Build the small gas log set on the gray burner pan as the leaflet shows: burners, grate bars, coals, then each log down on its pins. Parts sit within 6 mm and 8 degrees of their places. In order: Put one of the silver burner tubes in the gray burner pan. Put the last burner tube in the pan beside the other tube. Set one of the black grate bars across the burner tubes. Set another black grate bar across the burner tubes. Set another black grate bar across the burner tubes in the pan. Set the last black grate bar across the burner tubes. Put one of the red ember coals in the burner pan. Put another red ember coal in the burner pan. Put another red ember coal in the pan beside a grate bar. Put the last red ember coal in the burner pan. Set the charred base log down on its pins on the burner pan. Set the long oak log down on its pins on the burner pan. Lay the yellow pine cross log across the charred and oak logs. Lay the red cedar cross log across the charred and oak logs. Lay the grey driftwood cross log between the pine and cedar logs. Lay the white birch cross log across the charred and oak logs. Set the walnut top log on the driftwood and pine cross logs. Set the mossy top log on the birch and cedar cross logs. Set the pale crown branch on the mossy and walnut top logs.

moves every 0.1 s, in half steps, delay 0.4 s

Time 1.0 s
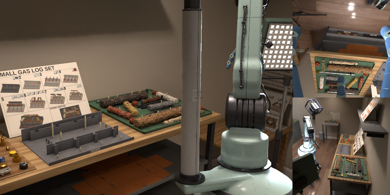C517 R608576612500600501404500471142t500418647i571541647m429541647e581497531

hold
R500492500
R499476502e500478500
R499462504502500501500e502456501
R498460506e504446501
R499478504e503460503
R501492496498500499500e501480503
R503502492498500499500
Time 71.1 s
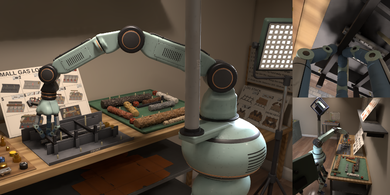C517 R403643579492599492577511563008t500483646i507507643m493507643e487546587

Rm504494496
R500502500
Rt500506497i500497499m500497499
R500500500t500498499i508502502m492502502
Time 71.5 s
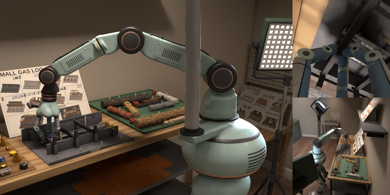C517 R403644579492599492577511563008t500483646i507507643m494507643e487547587

Rt500493501i513505504m486505504
Rt500493501i514505504m485505504
Rt500494501i511504503
Rt500498500i504502501m496502501
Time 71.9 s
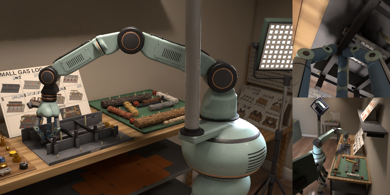C517 R403645578492599492577512563008t500483646i507507643m494507643e487547587

hold
hold
R500498500
R500494500
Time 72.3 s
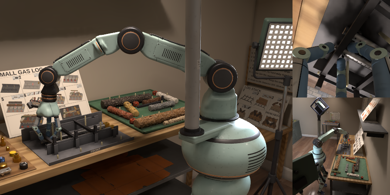C517 R403645578492599492577511563031t500476647i520511647m480511647e487547587

R500482500
R501468501
R506458508
R515454519500502500500
R536460544500506503500
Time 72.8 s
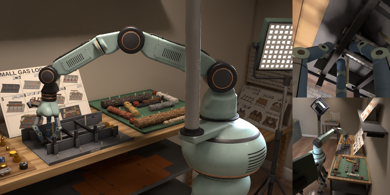C517 R403644578492599492577511563033t500476647i521512647m479512647e487546587

R559468566502510504500
R574474586502512504500
R580480594502514504500
R583486596500514506500
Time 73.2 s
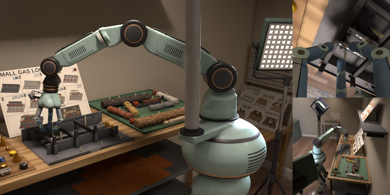C517 R405635581491599492577512562033t500476647i521512647m479512647e490540588

R583488596500512506500
R581492595502512504500
R583494596503514506500
R581496595503514506500
